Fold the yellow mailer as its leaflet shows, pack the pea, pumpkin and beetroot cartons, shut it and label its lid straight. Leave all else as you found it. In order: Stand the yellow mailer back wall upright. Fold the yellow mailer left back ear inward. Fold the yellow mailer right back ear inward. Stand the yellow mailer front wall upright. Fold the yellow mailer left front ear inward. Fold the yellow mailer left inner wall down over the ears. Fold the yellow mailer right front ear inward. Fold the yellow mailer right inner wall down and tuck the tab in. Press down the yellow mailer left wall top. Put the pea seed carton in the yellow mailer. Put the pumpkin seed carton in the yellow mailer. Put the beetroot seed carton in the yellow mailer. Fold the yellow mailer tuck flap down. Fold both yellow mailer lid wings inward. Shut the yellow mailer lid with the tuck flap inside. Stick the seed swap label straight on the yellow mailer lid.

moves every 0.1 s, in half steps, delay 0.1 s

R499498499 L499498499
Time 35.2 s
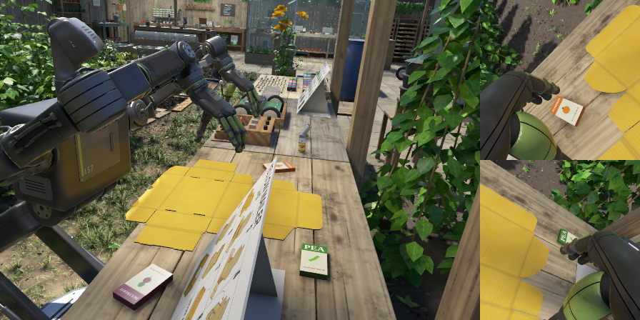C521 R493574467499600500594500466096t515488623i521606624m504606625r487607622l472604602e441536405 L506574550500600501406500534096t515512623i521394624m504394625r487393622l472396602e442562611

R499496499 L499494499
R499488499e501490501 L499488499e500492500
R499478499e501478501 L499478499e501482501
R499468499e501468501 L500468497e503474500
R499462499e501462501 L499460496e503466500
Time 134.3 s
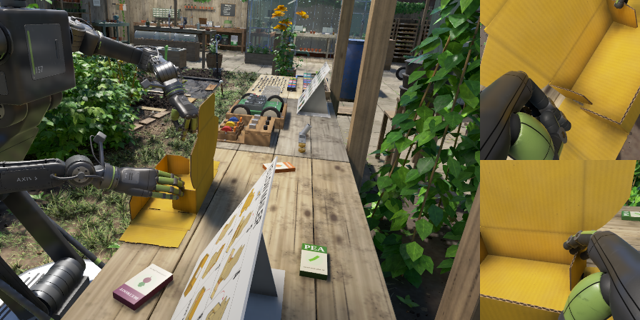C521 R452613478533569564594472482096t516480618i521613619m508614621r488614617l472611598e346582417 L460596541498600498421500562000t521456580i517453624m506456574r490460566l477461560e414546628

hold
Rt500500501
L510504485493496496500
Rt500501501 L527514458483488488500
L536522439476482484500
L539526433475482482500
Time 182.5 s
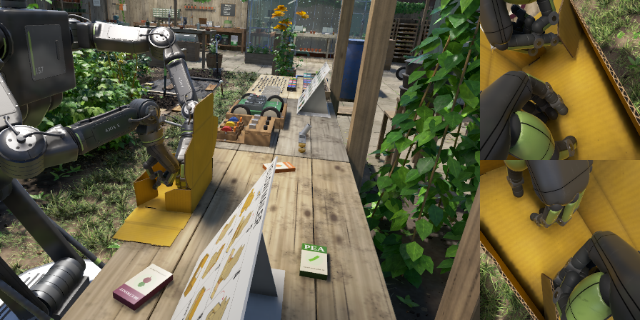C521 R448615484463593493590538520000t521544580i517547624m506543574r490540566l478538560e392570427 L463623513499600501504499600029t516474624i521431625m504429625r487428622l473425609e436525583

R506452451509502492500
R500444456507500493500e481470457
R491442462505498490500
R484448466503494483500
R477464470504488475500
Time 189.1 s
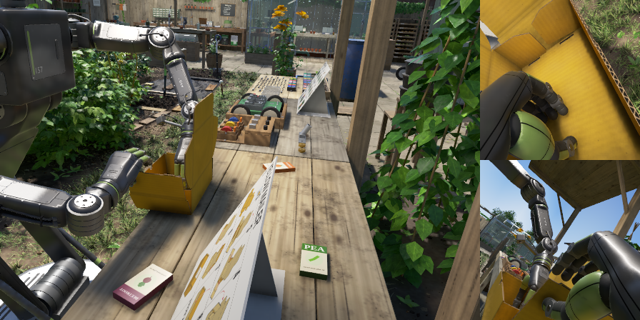C521 R442592462518547587510412546030t516524625i521569625m504569625r487570622l472572609e363578416 L463623513500600501504499600029t516474624i521431625m504429625r487428622l473425609e436525583

R528488570509496497500t499502500e530518532
R532496569503496500500e536514532
R534512559494496503500e540508528
R536524543486498502500t499500500e538498519
R531530521476500504500t498499500
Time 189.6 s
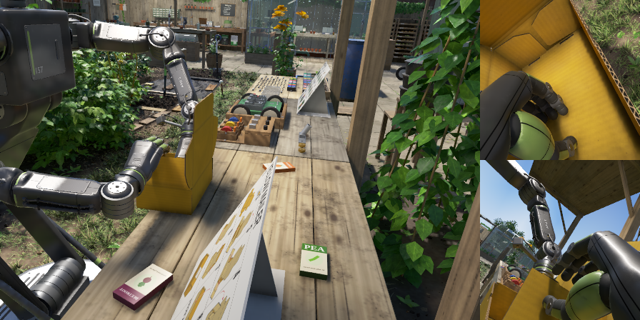C521 R449592477514546588508411545027t516527624i521569625m504569625r487570622l472572609e370581423 L463623513500600501504499600029t516474624i521431625m504429625r487428622l473425609e436525582

R521532502467500506500t498497500
R512526489463500505500
R507520487463500505500t498493501
R503514489462502506500t498491501
R500510492464502506500t498491501
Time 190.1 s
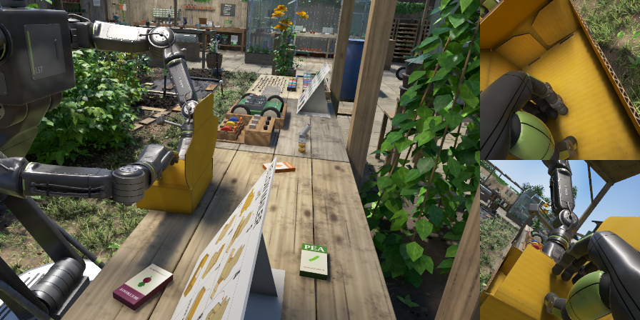C521 R453600475511574567512432573029t515526624i521570625m504569625r487570622l472572609e376574418 L463623513500600501504499600029t516475624i521431625m504429625r487428622l473425609e436525582

R499504496479500504500t499496501
R500502500t501501500
hold
hold
R499502501493500501500t500495500i500505500m500507500r500506500l500506500
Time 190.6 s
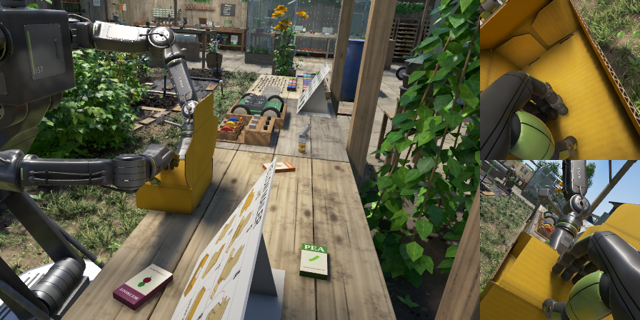C521 R453600474510580560513440579031t515523624i521570625m504569625r487570622l472572609e376572416 L463623513499600501504499600029t516474624i521431625m504429625r487428622l473425609e436525582

R497506503490500501500t500493500i500508500m500508500r500507500l500507500
R497510503t500494500i500508500
R498516504503500500500i500507500
R498520504510500499500
R499520501514500498500
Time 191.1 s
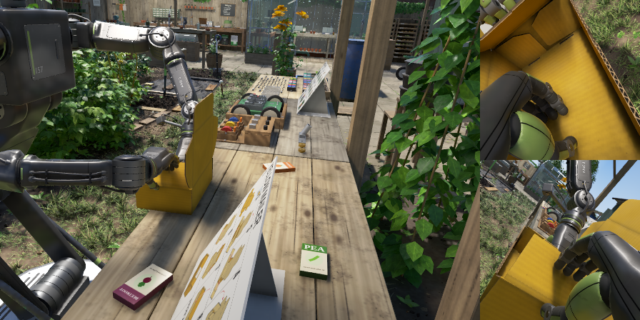C521 R453603474510581558513441580047t515517624i521579625m504578625r487577622l472579609e376572416 L463623513499600501504499600029t516475624i521431625m504429625r487428622l473425609e436525582

R499514501i500498500
Ri500497500
Rm500497500
Rm500496500
R500502503500500500500t500505500i500495500m500494500r500494500l500495500
